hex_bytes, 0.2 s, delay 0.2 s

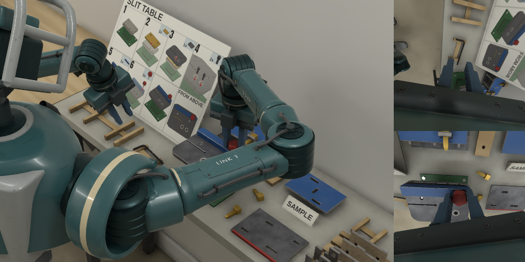R 90 938 1133, 1 100 1, 86 0 -50, 28. L -181 918 1218, 25 94 21, 73 -33 60, 22. Base. Camera 1070, 0 62 78, 100 0 0

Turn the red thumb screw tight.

7F780280180F80DD67D2C800800800800800800CBD800800800
